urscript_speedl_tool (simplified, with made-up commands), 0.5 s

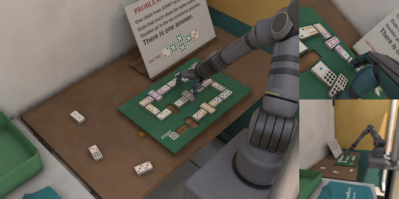R 139 962 1023, 0 100 0, -70 0 72, 71, tips 12 -3 105, 18 81 106, 3 81 105. Base. Camera 1017, 0 70 71, 100 0 0

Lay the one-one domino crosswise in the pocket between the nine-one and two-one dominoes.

speedl(in_tool([0.187, 0.113, -0.010, 0.00, 0.00, -0.02]), a=5)
rq_move(27)
set_thumb([0.000, 0.000, 0.000])
set_index([0.000, 0.000, 0.000])
set_middle([0.000, 0.000, 0.000])
set_base([0.000, 0.000, 0.000])
